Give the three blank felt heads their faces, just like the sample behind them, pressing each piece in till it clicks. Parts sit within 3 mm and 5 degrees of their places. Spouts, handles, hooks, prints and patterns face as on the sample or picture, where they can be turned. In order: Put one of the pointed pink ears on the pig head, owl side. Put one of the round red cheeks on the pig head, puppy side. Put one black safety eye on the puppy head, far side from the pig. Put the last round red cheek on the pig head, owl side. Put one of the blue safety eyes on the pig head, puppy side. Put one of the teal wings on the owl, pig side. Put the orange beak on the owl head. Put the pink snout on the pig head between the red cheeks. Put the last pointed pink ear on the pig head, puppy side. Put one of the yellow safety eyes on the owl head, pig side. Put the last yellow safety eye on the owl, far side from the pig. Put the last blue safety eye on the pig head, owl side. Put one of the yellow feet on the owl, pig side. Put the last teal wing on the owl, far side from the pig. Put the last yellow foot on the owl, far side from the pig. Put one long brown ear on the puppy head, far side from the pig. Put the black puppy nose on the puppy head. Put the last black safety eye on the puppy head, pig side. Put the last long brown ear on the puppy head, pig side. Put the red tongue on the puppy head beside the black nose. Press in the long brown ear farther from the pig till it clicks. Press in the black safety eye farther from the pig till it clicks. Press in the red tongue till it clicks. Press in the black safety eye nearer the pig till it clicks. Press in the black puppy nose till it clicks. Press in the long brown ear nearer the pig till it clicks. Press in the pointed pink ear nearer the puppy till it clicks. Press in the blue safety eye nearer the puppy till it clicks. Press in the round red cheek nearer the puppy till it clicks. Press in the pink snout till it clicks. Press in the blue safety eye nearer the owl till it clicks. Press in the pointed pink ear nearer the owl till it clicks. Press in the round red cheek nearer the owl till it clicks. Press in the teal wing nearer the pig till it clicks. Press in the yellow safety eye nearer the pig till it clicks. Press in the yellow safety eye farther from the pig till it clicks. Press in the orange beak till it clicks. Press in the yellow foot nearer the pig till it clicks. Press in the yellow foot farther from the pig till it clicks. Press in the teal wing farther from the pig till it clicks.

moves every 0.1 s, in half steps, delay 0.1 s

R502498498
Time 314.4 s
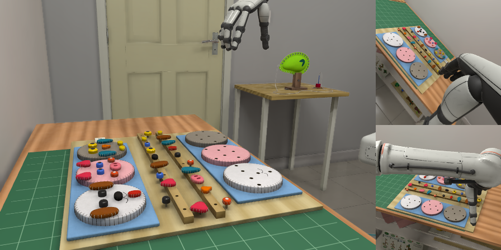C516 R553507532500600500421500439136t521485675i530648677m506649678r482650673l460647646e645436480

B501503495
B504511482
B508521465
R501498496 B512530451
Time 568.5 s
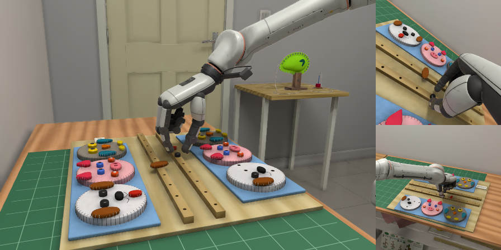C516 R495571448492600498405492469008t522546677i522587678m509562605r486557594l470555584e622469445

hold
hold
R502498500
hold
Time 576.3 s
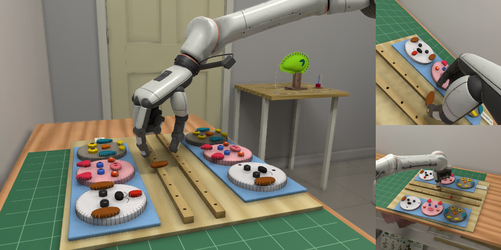C516 R484565432498600499416497447031t521530676i522603678m508562605r486557594l470556585e610477442

R502498500
hold
R500500500
R500508500500502502500
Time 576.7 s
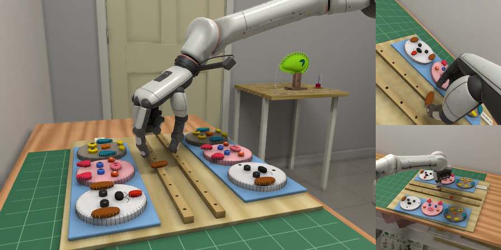C516 R484565432497600499416497447031t521530676i522603678m508562605r486557594l470556585e611476442

R502518500
R502526500
R502528502500502500500
R502522500
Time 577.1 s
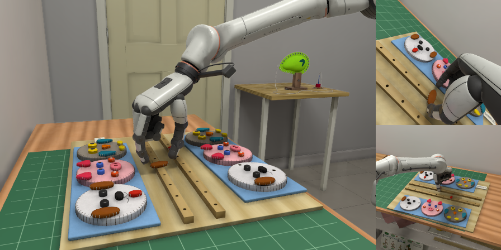C516 R484569432496600499415496447031t521530676i522603678m508562605r486557594l470556585e610477442

R502516500
hold
hold
R502498500
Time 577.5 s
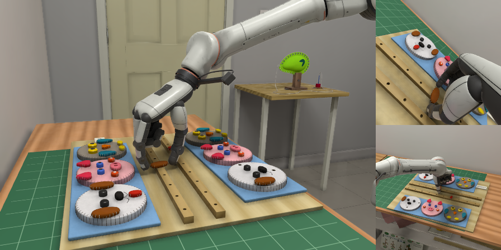C516 R484573432496600499415496448031t521530676i522603678m508562605r486557594l470556585e609477442

hold
Rt500503500i499496499
Rt500505500i499494499
Ri500494500
Rt500504500
Rt500501500i500499500
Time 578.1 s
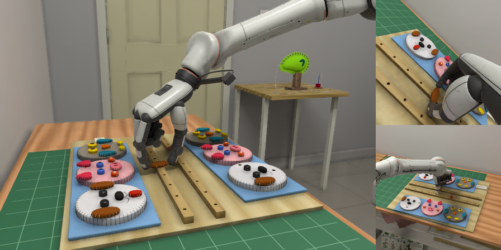C516 R484573432496600499415496448026t521534677i521600678m508562605r486557594l470556585e609477442

Rt500504499i500495499m500500497r500501497l500500497
Rt500505499m500500495r500500496l501500496
R502492500t500507499i500493499r500500496l501501496
R502484500m500500495r500500496l501501496
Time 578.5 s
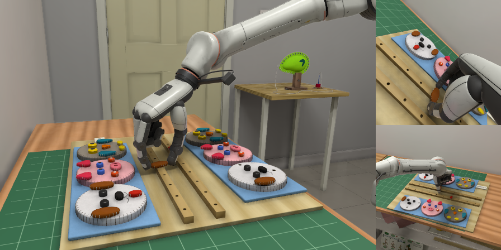C516 R484573432496600499415496448024t521535676i522598678m509562603r486558591l470556582e609477442

R502472502m500500496r500500496l501501496
R506466501t501506499m500500496r500500496
R524460500500502500500m500500496r499501496l500501497
R548460498500504500500m500500496r499501496l500501497
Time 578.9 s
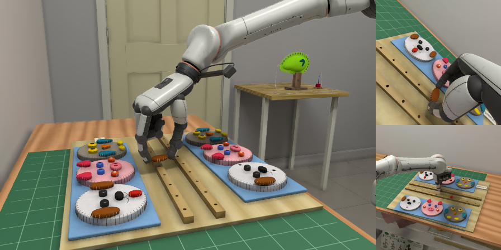C516 R485567432496600499414496448022t521536676i521597678m509562597r486557586l470557577e613475442

R575472497500508500500t501506499i501493499m500500496
R593490496500510500500m500501497r500502498l500501498
R603498496500512500500
R603498496500512498500
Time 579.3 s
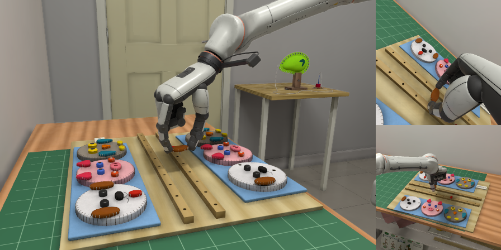C516 R502562431495600499411495454022t522536676i522596678m509563592r486559582l469558574e632465440

R601498497501510496500
R597500497502510498500
R583504498502508498500
R566506497501508496500
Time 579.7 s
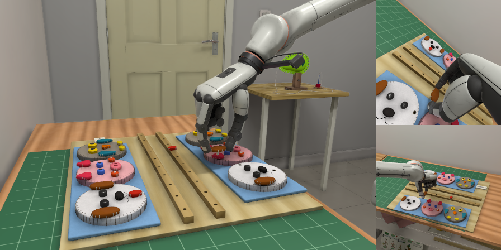C516 R524562430494600499408495462022t522537676i522596678m509563592r486560582l469559574e652459437

R542510499
R522512500
R510508500
hold
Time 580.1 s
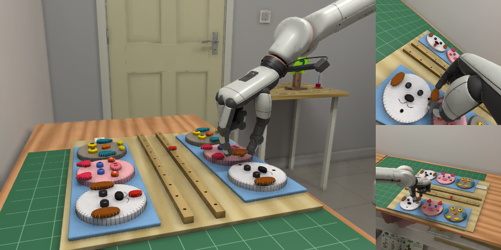C516 R532565430496600500406496465021t522537676i522596678m509563591r486560582l469559574e657459437

R500498500
hold
R500500500
R500508500
